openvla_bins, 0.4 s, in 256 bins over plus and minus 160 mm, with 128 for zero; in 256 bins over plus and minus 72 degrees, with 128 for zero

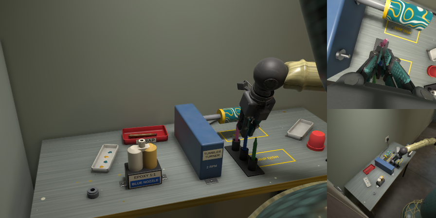R 260 59 1027, -9 66 75, 97 -11 22, 10. Camera 613, -1 -90 -43

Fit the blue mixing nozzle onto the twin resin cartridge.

110 68 94 128 128 128 17
